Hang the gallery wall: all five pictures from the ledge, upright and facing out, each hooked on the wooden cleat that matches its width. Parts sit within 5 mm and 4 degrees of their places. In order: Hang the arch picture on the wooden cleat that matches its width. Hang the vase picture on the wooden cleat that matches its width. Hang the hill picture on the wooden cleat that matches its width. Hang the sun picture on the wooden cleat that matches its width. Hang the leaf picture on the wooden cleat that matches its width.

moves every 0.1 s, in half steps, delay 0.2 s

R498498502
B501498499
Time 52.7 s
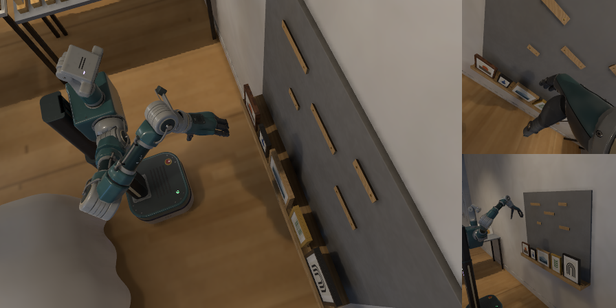C567 R467748376500600500594500535096t515488623i521606624m504606625r487607622l472604602e391740320

B502494497
B504487495
B505480492
B507473489
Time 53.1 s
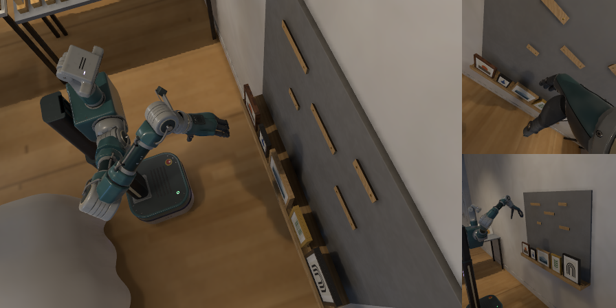C567 R468747374500600500594500535096t515488623i521606624m504606625r487607622l472604602e392740317

B509468487
B511463485
R497500505 B512459483
B512455481
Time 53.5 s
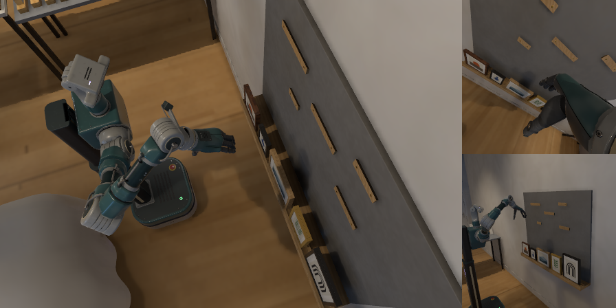C567 R474748358500600501595500531096t515488623i521606624m504606625r487607622l472604602e395740305

B513453480
B513451479
B514450479
B514450479
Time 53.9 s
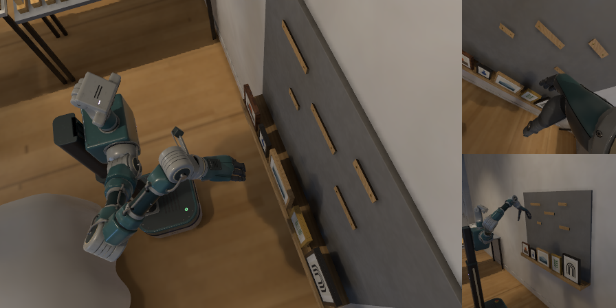C567 R482748335500600500597500526096t515488623i521606624m504606625r487607622l472604602e400740286

B513451480
B513452480
B512455481
B511459482
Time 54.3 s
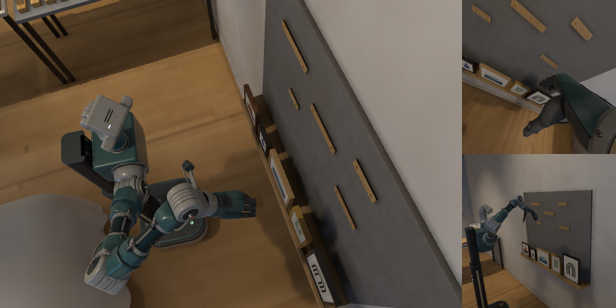C567 R489748309500600500598500520096t515488623i521606624m504606625r487607622l472604602e404740265

B510463485
B509468487
R497498503 B508474489
B506480491
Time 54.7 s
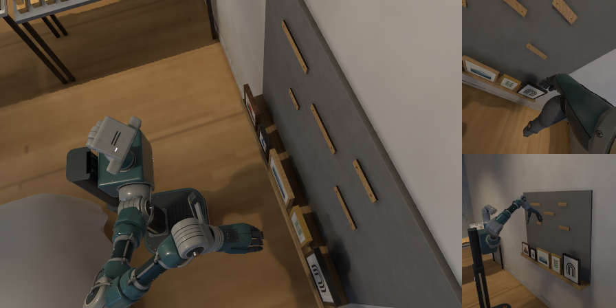C567 R493748289500600500599500515096t515488623i521606624m504606625r487607622l472604602e406739249

B504486494
B502493497
hold
hold
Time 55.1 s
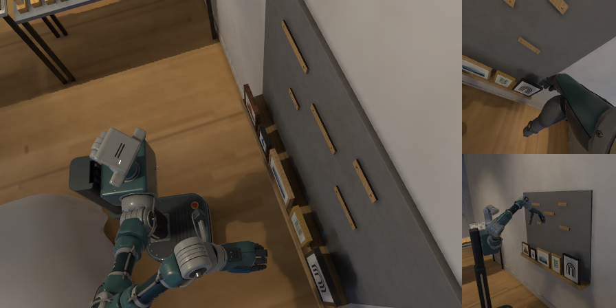C567 R494748281500600501599500513096t515488623i521606624m504606625r487607622l472604602e407739243

hold
hold
R498500500
Rm500498500
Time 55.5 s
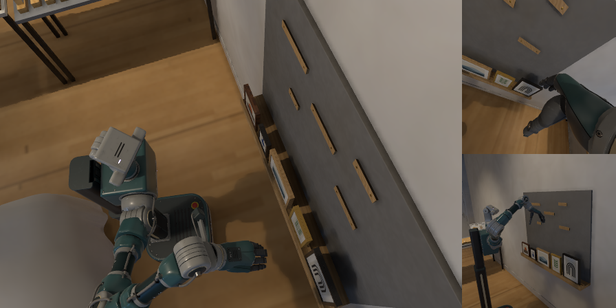C567 R494748281500600500599500513096t515488623i521606624m504606625r487607622l472604602e407740243

Ri498500500m500481499r500489501l500498501
Ri496500500m500456485r500458494l502476507
Ri495500500m502446462r502437467l506446496
Rm502461457r503451448l507440468
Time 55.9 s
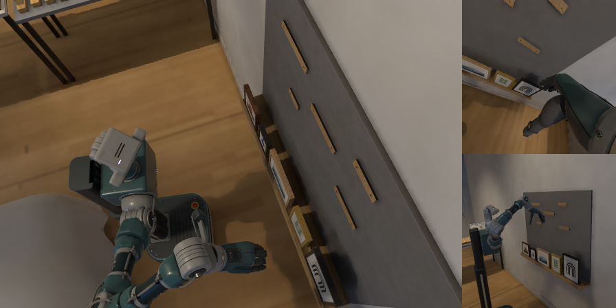C567 R494748281500600500599500513091t515488623i519605624m504582622r487588622l472596606e407739243

Ri498500500m502484471l505464455
Rl501491466
Rm500499494l500501485
Ri500499500m500500495r500501495l500501494
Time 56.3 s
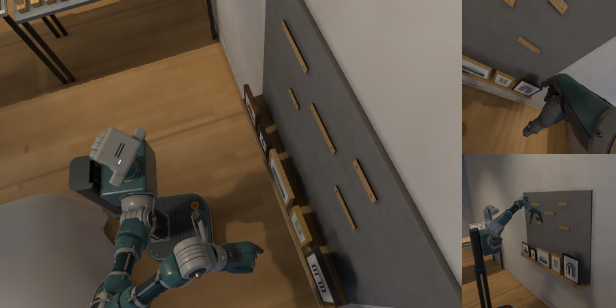C567 R494748281500600500599500513072t515488623i515605624m506543579r490539571l479538565e407739243

R502506500501500496500t500506502i500494502
R508516500502498492500t500511501i500489501
R520534494502498484500t500511501i500485498
R533552491503496476500t500510499i500489495
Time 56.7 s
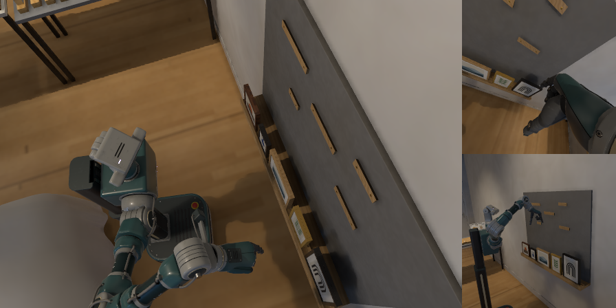C567 R495749281503600501599497514062t515494625i515598626m506543574r490540566l479539560e407741241

R541566489505496468500t500509495i500490488
R544570487505494466500t500511489i501489485
R539562492505494470500t500511484i501489489
R530550494503496476500t501510487i501490495
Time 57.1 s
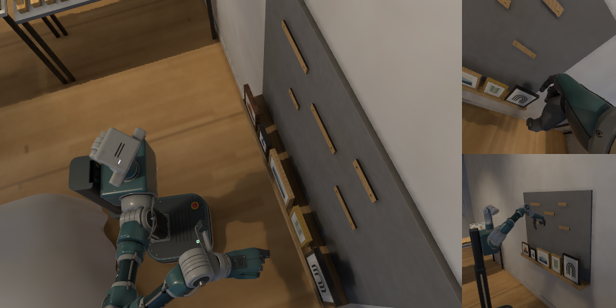C567 R504762278523597504596477517038t516508619i516580613m506543574r490540566l479539559e409760232

R525540499502498480500t501511493i501491499
R522536501502496482500t501510497
R531546499503496478500t500502499i501495499
R540560495504496474500t499496500i500499500
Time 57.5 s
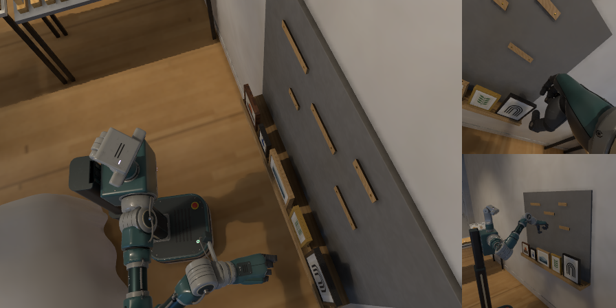C567 R510771277537592507590462519019t517522607i517568608m506543574r490540566l479539559e421788229

R545572490505496470500t500500501
R544574487505496468500t501503500
R542576487505494466500t501505500
R544576487505494466500t500505498i500496498r500500499
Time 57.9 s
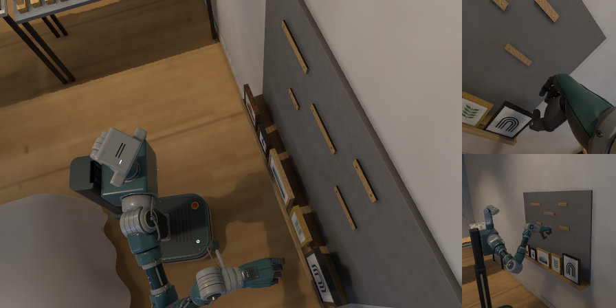C567 R521784275556582513580443520018t517523607i517567608m506543574r490540566l479539559e431823240

R546578488505496466500t500502500i500501500r500501500
R548578488505496466500i500501500r500501500
R547576492506494464500r500500501
R547574492506494464500
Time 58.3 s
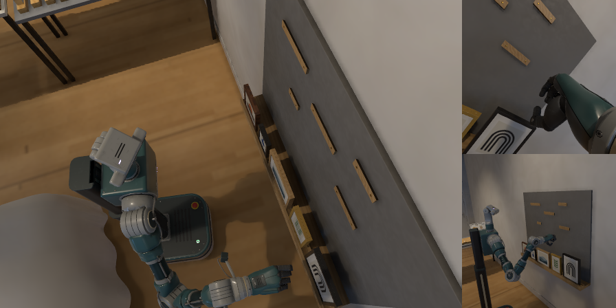C567 R531800272573566518563425520014t517526606i517567608m506543574r490541566l479539559e426846255

R547576492506494464500
R547576490503494466500e504544564
R548576488503494466500e531542583
R550572489506494464500
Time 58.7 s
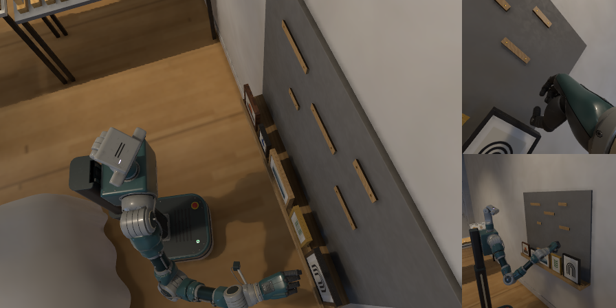C567 R542815270586545523542411519014t517526607i517568608m506543574r490540567l479539559e424857268

R549572490506494462500
R547572490504496464500
R541562493503496468500
R532548495504496472500
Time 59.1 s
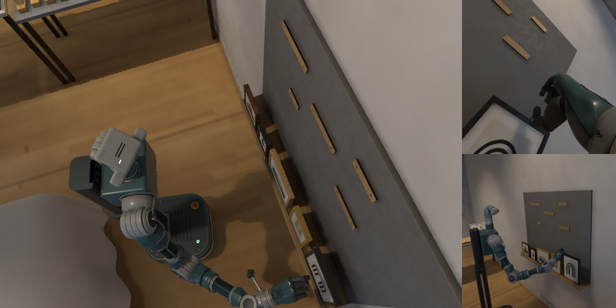C567 R553830267593522528518403516014t517526607i517568608m506543574r490540567l479539559e437862287

R521530497502498480500
R516516500
R514506503
R511502507
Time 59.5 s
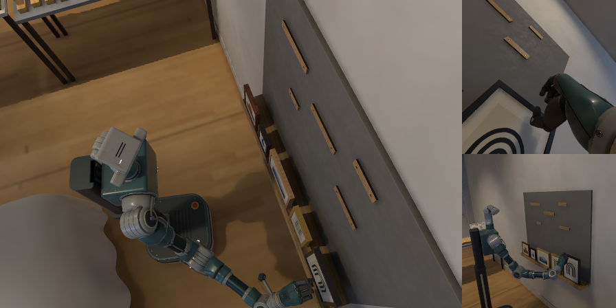C567 R559838266595508530504401514014t517526607i517568608m506543574r490540567l479539559e447858291

R507500506
hold
hold
hold
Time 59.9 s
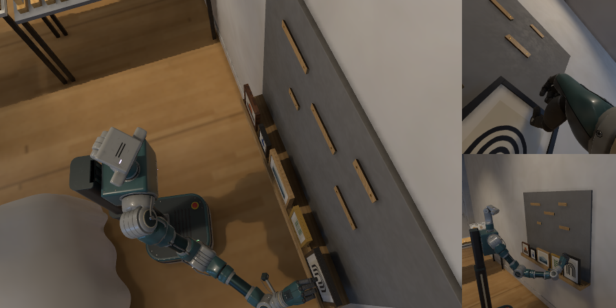C567 R561838267595509530504401514014t517526607i517568608m506543574r490540567l479539559e448857291

R498498502
R500498502
R507498506
R514498509500502500500
R522498511
R526498514500502500500
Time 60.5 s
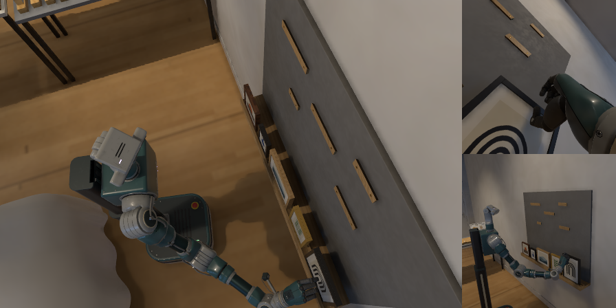C567 R562838267595509530505401514014t517526607i517568608m506543574r490540567l479539559e450857291

R524496512
R520498511
R517498508
R513498507
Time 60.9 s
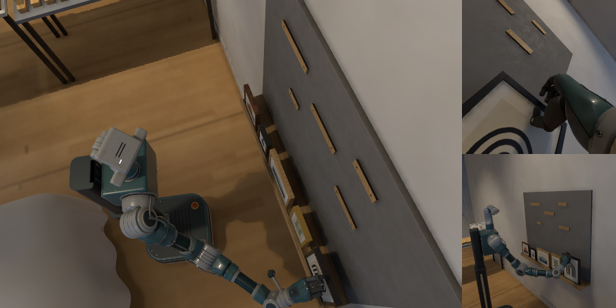C567 R568838269595509529505401514014t517526607i517568608m506543574r490540567l479539559e454854292

hold
hold
hold
hold
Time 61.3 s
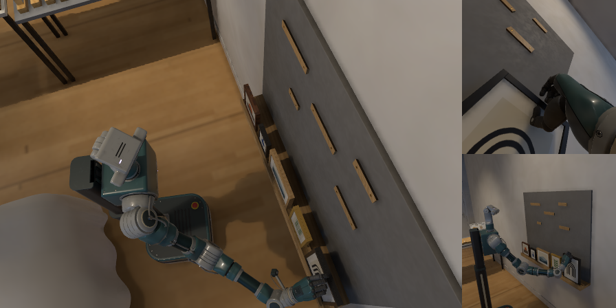C567 R570838270595509529505401514014t517526607i517568608m506543574r490540567l479539559e456852292

hold
R497496503
R495496505
hold
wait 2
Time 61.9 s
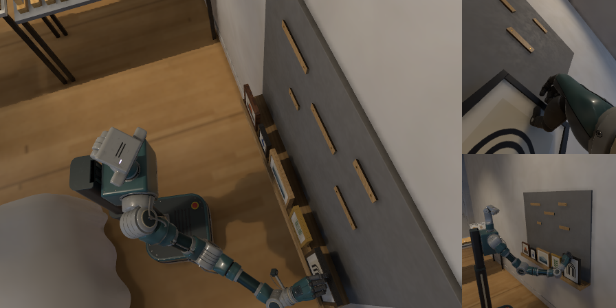C567 R570838270595509529505401514014t517526607i517568608m506543574r490540567l479539559e455853293

Rt500504500i500497500
Rt500505500i500495500
hold
Ri501495500
Ri501495500
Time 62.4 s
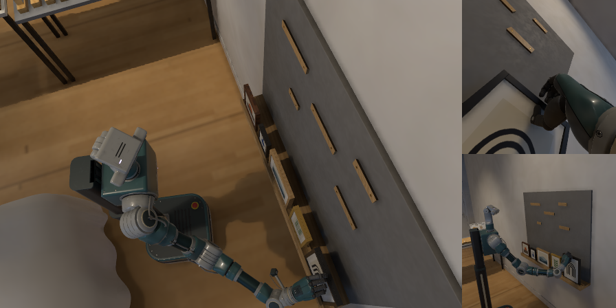C567 R570838270595509529505401514008t517530607i518564608m506543574r490540567l479539559e455853293

Rt500502500i500495500
Rt500503500i500495500
Rt500499500i500495500
Rt501501499i501498499r500500499
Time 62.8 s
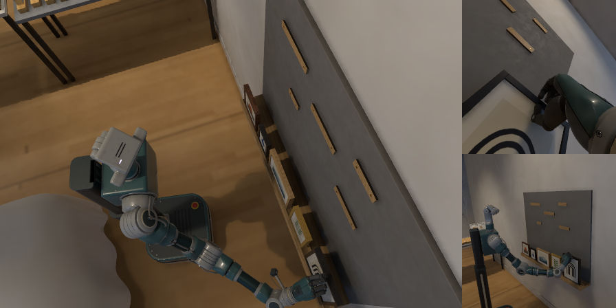C567 R570838270595509529505401514004t517532607i518558609m506543574r490540567l479539559e455853293

Rt501505497i501496497m500500498r500500497l500500498
Rt501509495i501493495m500500497l501500497
Rt501509495i502492495m500500497r500500497
Rt501510496i502490495m500500497r500500497l501501497
Rm500500497r500500497
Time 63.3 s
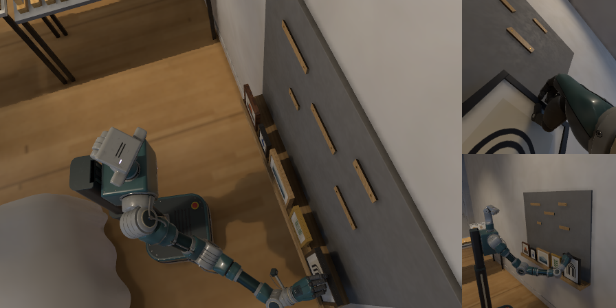C567 R570838270595509529505401514003t518533606i519558608m506543571r490540563l479539557e455853293

Rt500510495m500500497r500500497l500500498
Ri502490494m500500497r500500497l500500498
hold
R498496502m500500497r500501497l500501498
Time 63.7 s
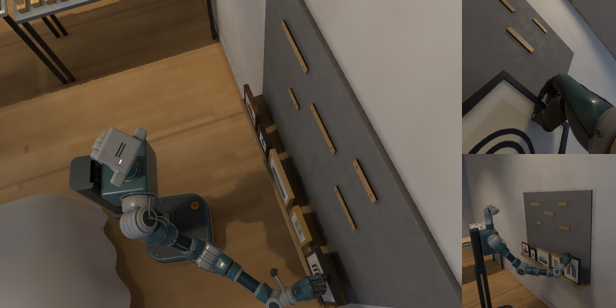C567 R570838270595509529505401514003t518533607i519558609m506544567r491540560l479540554e455853293

R497488503
R497476503
R496460501m500501498r499501499l500501499
R496446501
